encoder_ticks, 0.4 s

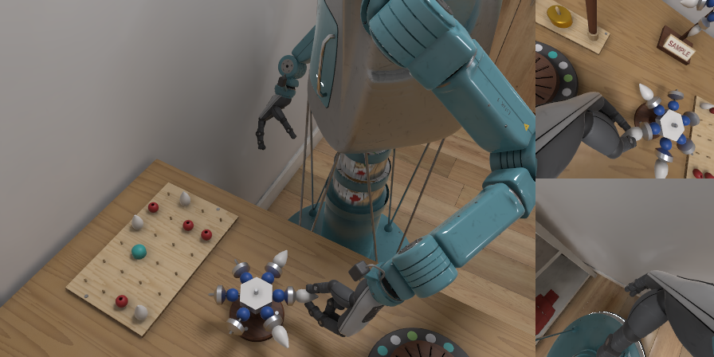R joints -18 26 -16 72 82 -28 3, 195 -227 562, -16 77 -61, 78 -28 -56, 96, tips 15 -12 123, 21 106 124, 4 106 125. L joints -44 15 52 119 71 -67 78, 216 453 837, 63 -64 -45, -6 -61 79, 4, tips 13 -33 123, 16 -59 125, 7 -45 62. Torso joints 318. Base. Camera 333 858 1598, -7 -67 -74, -100 10 0
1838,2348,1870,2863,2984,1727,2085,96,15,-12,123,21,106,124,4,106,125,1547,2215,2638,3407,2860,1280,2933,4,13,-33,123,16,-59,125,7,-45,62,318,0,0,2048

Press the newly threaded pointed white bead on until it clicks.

1838,2348,1871,2862,2984,1727,2084,96,15,-12,123,21,106,124,4,106,125,1541,2209,2643,3406,2869,1281,2921,0,14,-39,122,17,-50,122,7,-45,62,318,0,0,2048
